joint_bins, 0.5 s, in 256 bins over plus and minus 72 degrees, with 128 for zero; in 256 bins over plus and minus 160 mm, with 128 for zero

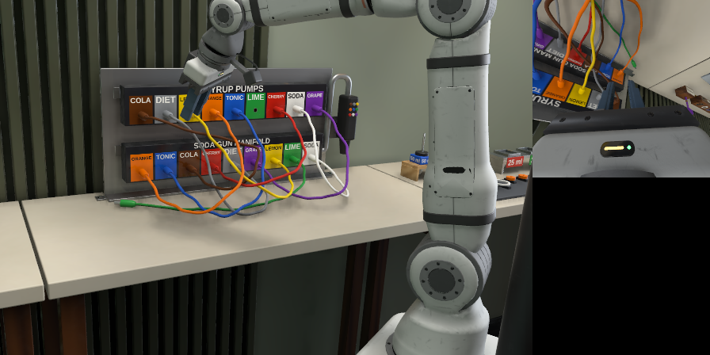R joints -6 1 99 -11 50 1, 587 22 229, 51 -9 -86, -13 98 -18, 24. Torso joints 278. Base. Camera -145 845 421, 53 -80 -28, -82 -57 5

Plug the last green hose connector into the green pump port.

121 152 121 123 112 130 56 128 128 128 128
